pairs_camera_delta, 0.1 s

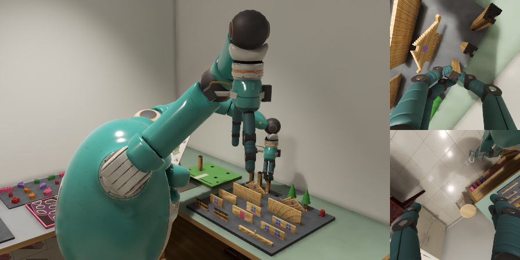R 100 42 793, 0 96 28, -1 -28 96, 126, tips 0 -75 146, 12 74 147, -12 74 147. L 333 209 1770, 1 96 28, 43 -25 87, 4, tips 0 14 145, 12 -12 147, -12 -3 144. Base. Camera 789, 0 -96 -28

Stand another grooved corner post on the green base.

L: position x=+0 y=-10 z=-3 grip=-4 thumb thumb_x=+0 thumb_y=-7 thumb_z=-3 index index_x=+0 index_y=+10 index_z=-4 middle middle_x=+0 middle_y=+1 middle_z=-1 | base forward=+0 left=+0 turn_left=+0.0
